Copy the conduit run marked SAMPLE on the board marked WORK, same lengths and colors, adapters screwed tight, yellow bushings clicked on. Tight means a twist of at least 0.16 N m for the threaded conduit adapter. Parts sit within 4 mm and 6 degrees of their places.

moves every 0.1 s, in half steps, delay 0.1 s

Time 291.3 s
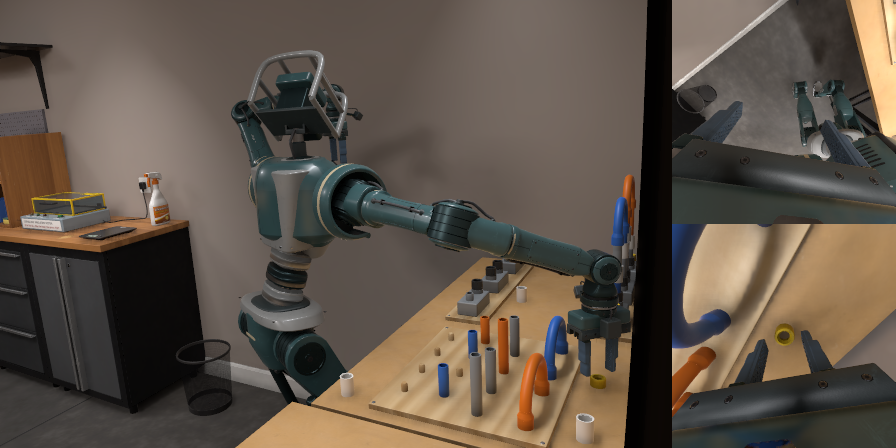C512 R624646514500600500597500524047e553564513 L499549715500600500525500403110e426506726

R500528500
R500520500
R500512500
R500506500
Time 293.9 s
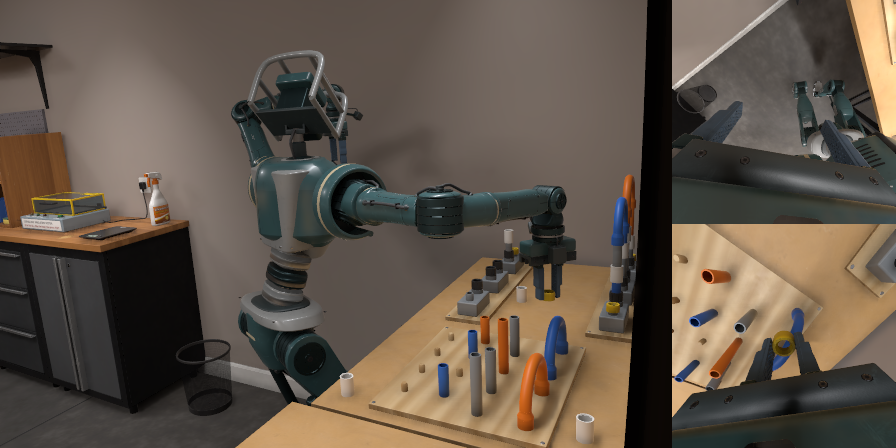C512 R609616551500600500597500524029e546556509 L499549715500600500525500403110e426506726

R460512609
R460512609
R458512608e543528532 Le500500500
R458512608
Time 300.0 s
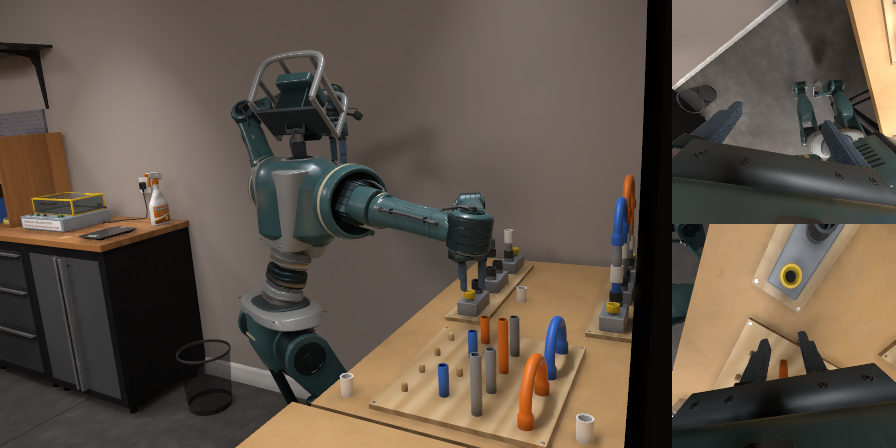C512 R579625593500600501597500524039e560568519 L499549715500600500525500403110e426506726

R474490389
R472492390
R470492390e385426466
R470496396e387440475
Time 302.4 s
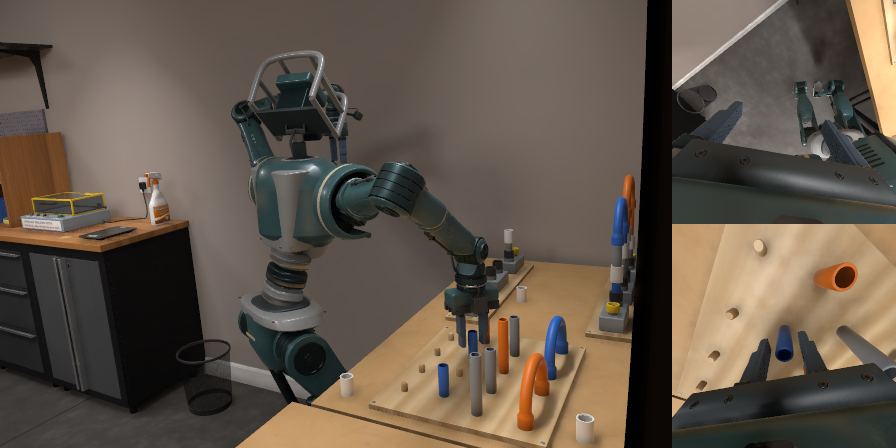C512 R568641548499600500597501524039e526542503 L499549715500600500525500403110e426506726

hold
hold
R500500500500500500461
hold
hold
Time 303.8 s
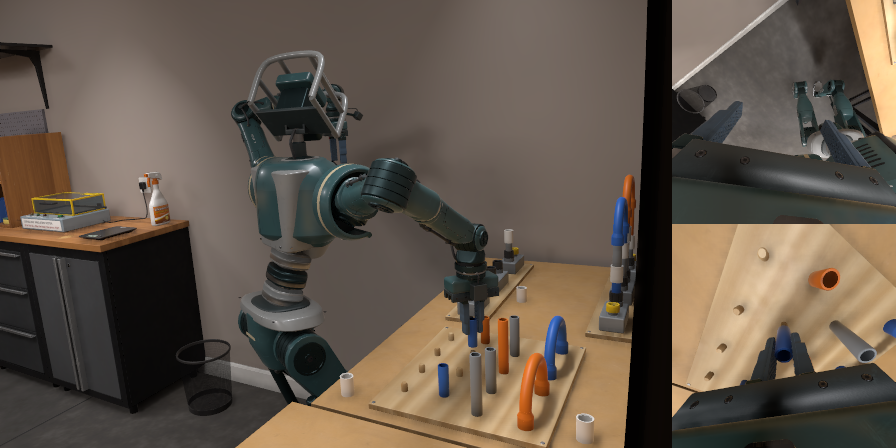C512 R569631549500600500597500524020e522541502 L499549715500600500525500403110e426506726

R531450581
R533464592
R533474597
R533482598
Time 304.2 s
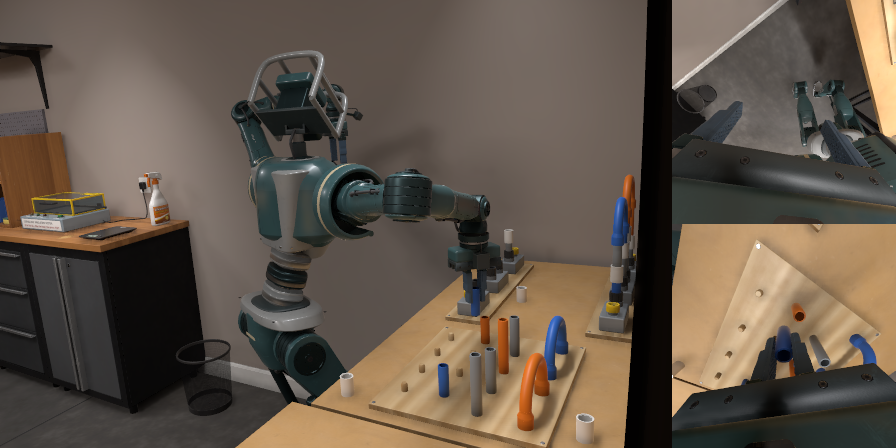C512 R574620564500600499597500524020e533548504 L499549715500600500525500403110e426506726

R531484598
R528486599
R528488599
R527490601
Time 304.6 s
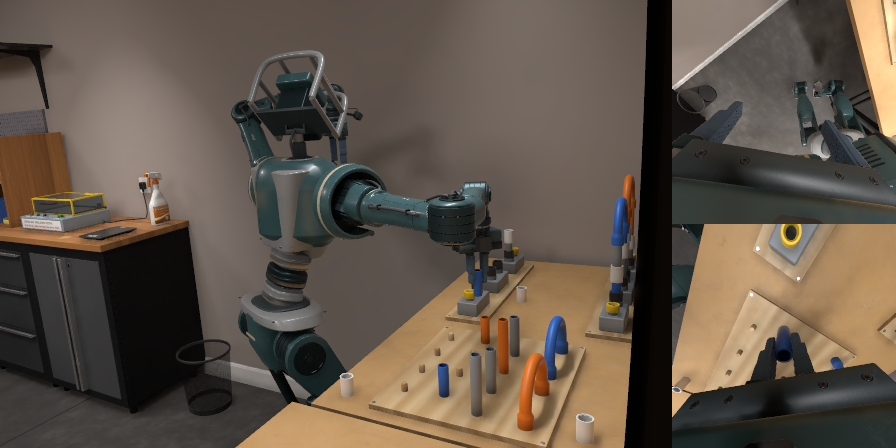C512 R580616585499600500597501524020e555563514 L499549715500600500525500403110e426506726

R525490602e578544592
R521490600501500498500e568530595
R519492600
R516498592
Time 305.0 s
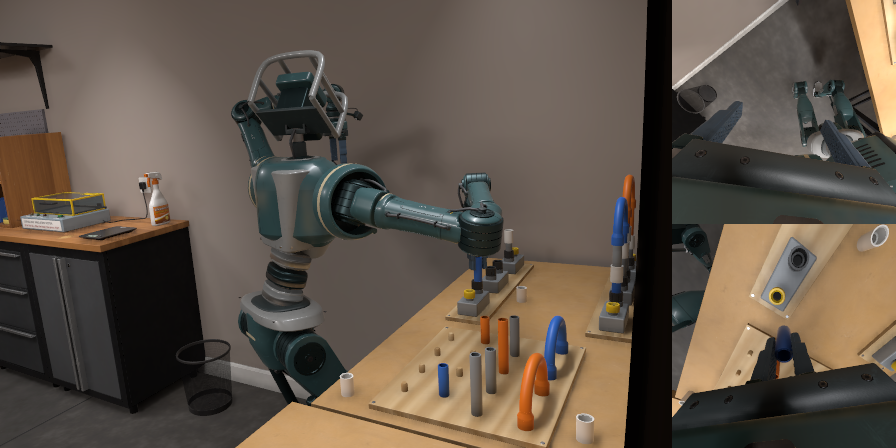C512 R585613606500600499597501524020e571573533 L499549715500600500525500403110e426506726

R513506578
R508514550
R504518527
R502514511
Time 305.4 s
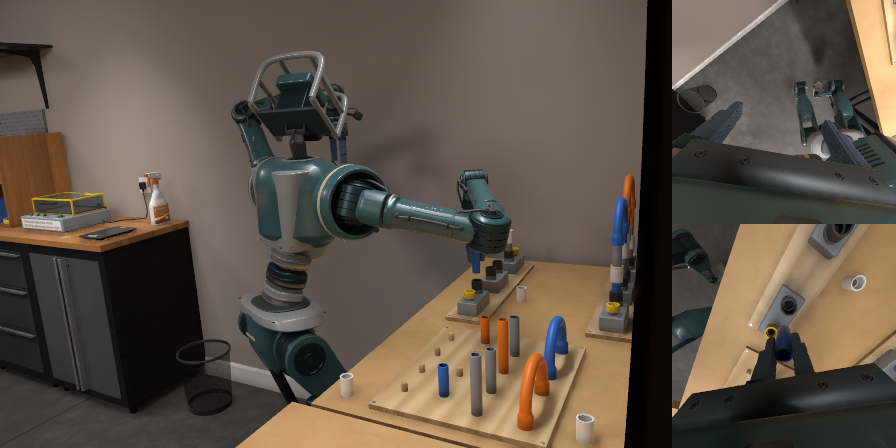C512 R588614622500600499597500524020e579577549 L499549716500600500525500403110e426507726

hold
R500502500
hold
hold
hold
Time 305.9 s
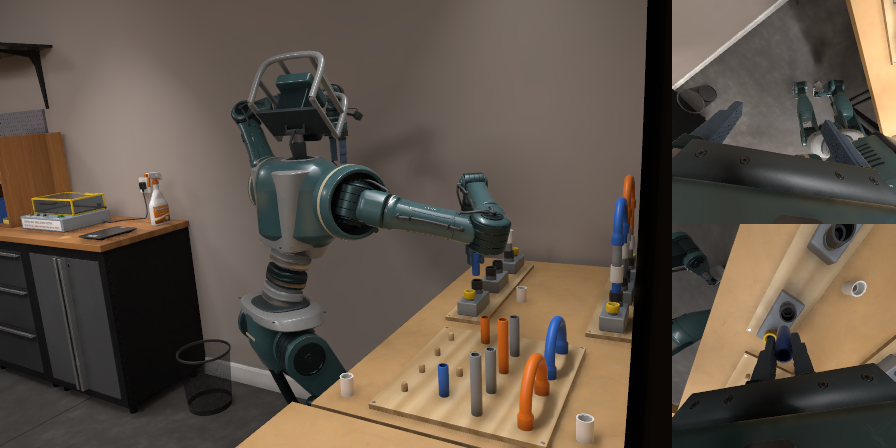C512 R588616624500600500597500524020e579578551 L499549715500600500525500403110e426507726

R504508512
R508516523
R507518526
R505514521
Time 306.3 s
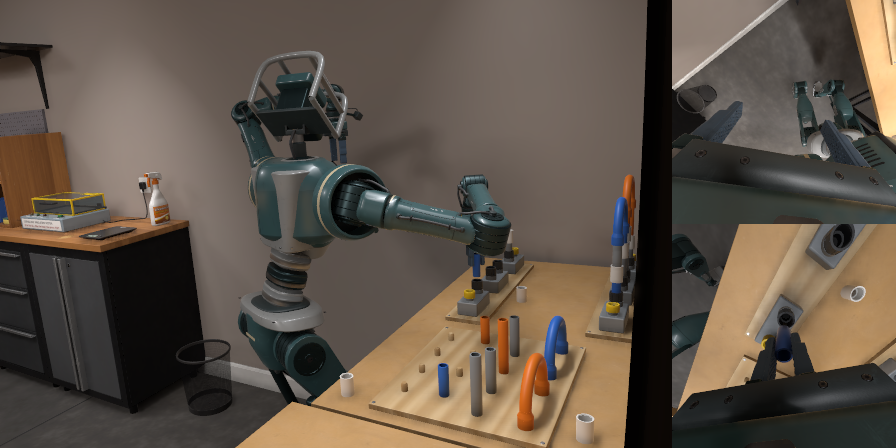C512 R589618627500600500597500524020e580579553 L499549715500600500525500403110e426507726

R504512512
R502512507
R501516503
R500520500
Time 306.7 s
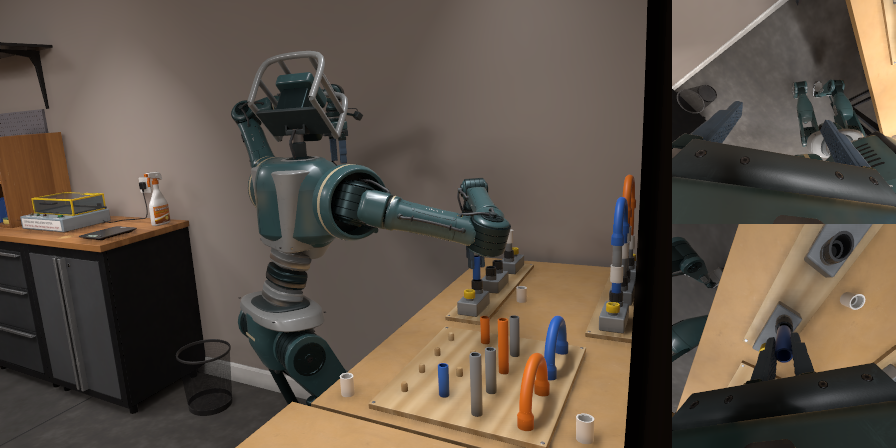C512 R590621629500600500597500524020e580580556 L499549715500600500525500403110e426507726

hold
R500506500
hold
hold
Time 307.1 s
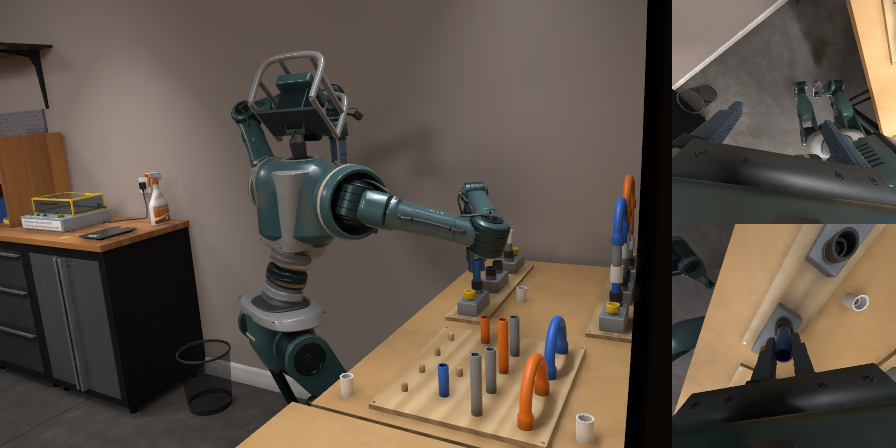C512 R590623629500600500597500524020e580581555 L499549715500600500525500403110e426507726

R500508500
R500518500
R500520500
R500514500
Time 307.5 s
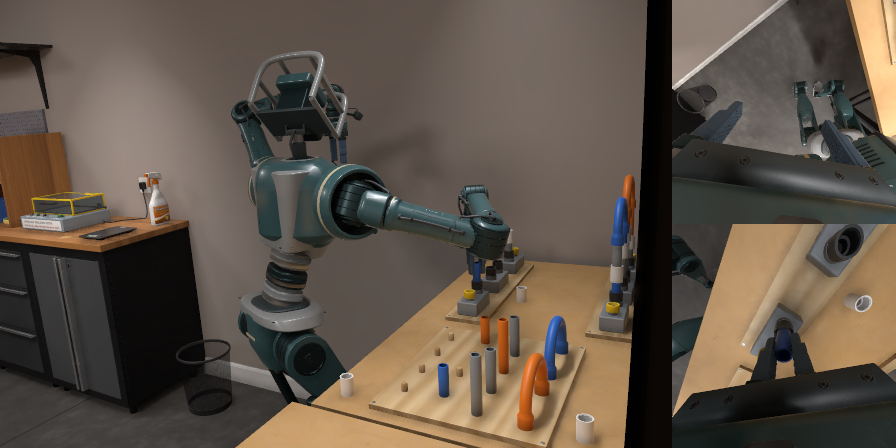C512 R590626629500600500597500524020e579582555 L499549715500600500525500403110e426507726

hold
R500504500
hold
hold
R500500500
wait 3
R500500500500500500518
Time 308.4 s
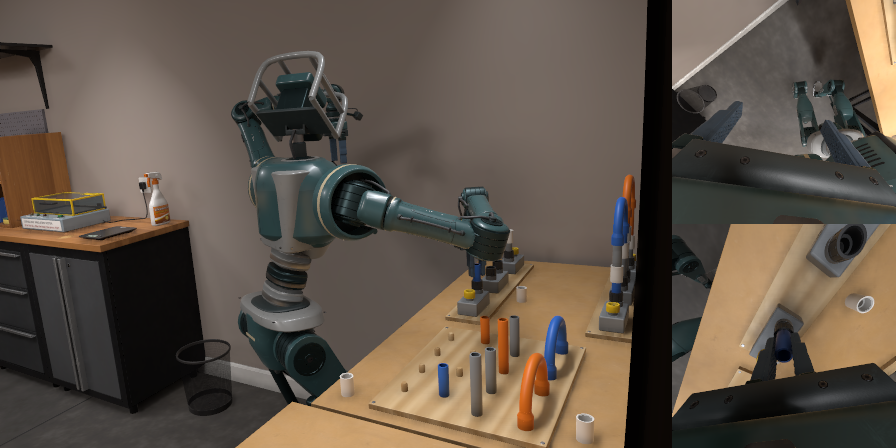C512 R590627629500600500597500524020e579582555 L499549715500600500525500403110e426507726

hold
hold
hold
R500490500
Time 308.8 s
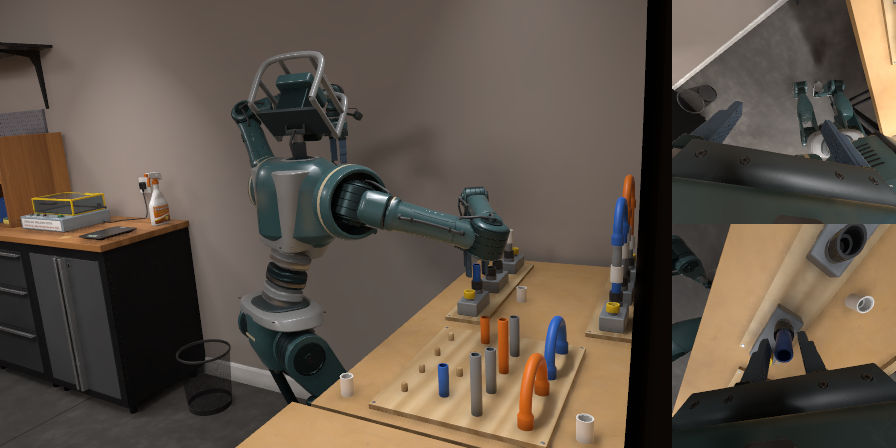C512 R590627629500600500597500524038e579582555 L499549715500600500525500403110e426507726

R500466500
R497446490
R494440461
R488450431
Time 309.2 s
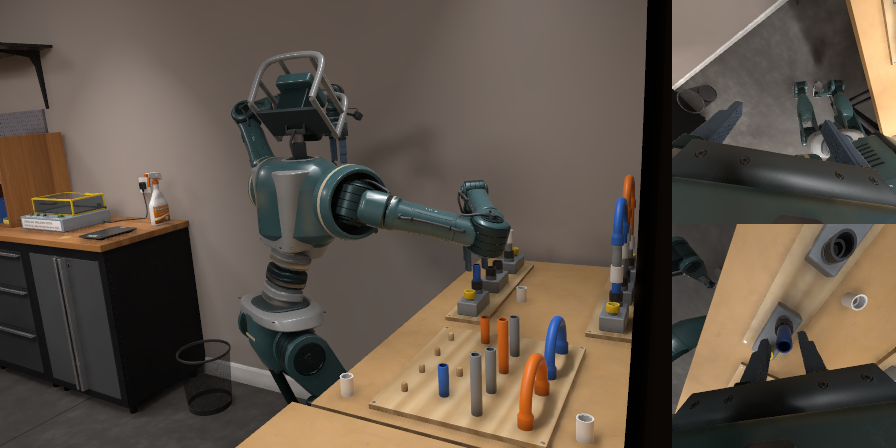C512 R590620628500600500597500524038e580580555 L499549715500600500525500403110e426507726

R482470407
R479490395
R480500391
R480502391
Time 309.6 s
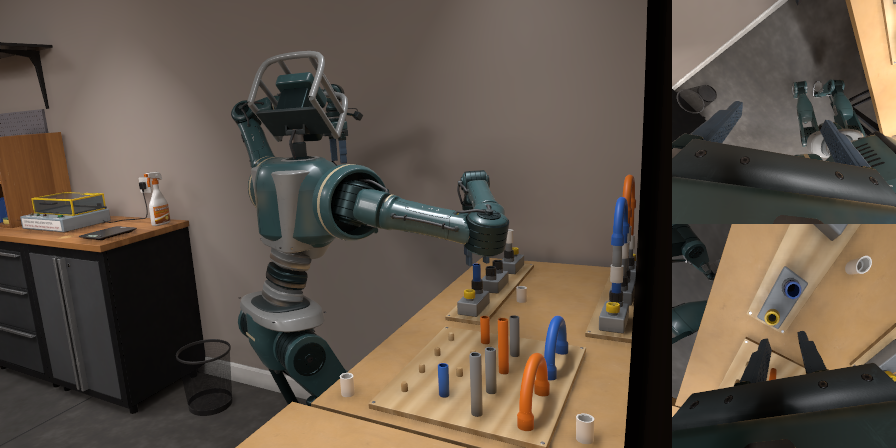C512 R587613611501600500597500524038e574574538 L499549715500600500525500403110e426507726

R480500391
R481500390
R481500390
R478500391
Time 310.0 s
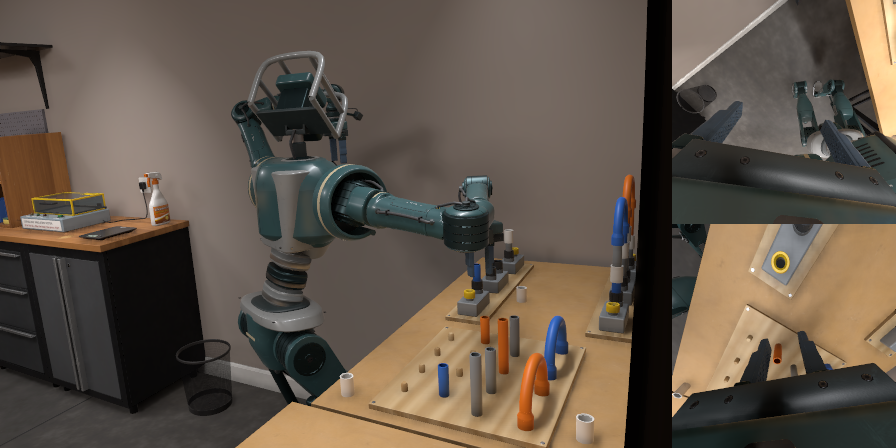C512 R583614588501600500597499524038e557565517 L499549715500600500525500403110e426507726

R478500391
R480498391
R480498391e391442471
R480500391
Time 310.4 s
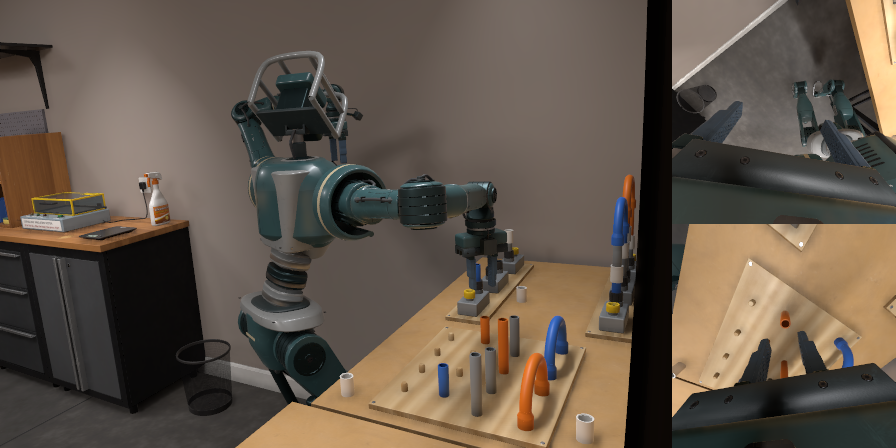C512 R578614565500600500597500524038e534549504 L499549715500600500525500403110e426507726

R481500390
R479500389
R478500391
R480502391499500502500e432484504
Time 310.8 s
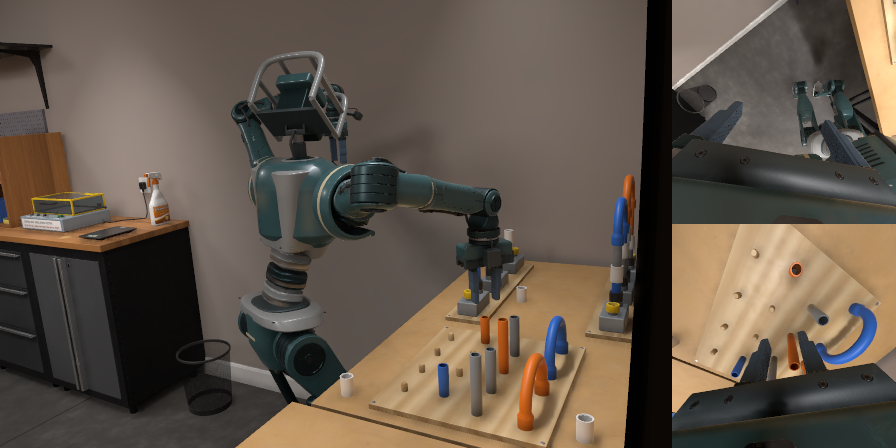C512 R574614542500600500597499524038e513539502 L499549715500600500525500403110e426507726

R480502391e441494503
R480506396e454500503
R482514407
R487522428
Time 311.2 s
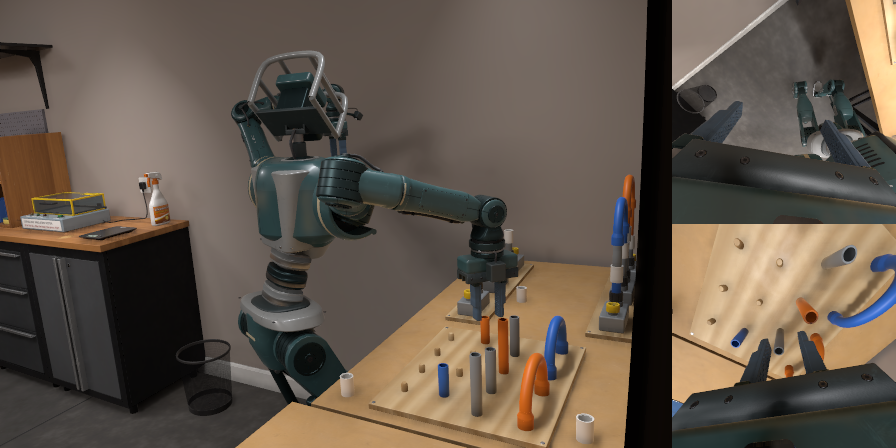C512 R570615519500600501597500524038e500537502 L499549715500600500525500403110e426506726

R493524458
R496522483
R499514497
R500506500
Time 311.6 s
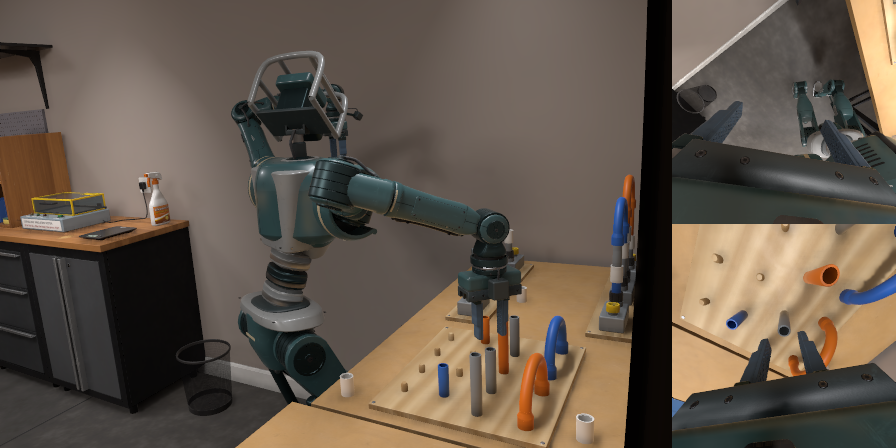C512 R568619509500600500597500524038e498538502 L499549715500600500525500403110e426507726

hold
hold
R501522503
R502544505
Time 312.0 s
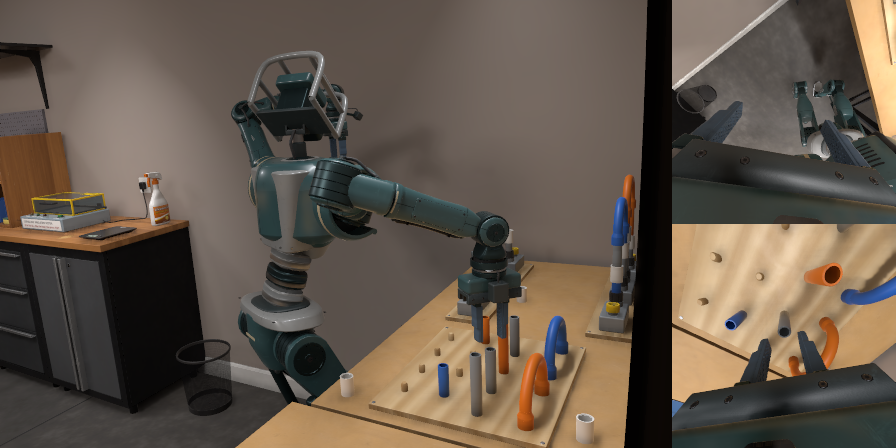C512 R568620509500600500597500524038e498538502 L499549715500600500525500403110e426507726

R502554505
R501552503
R500542500
R498528499
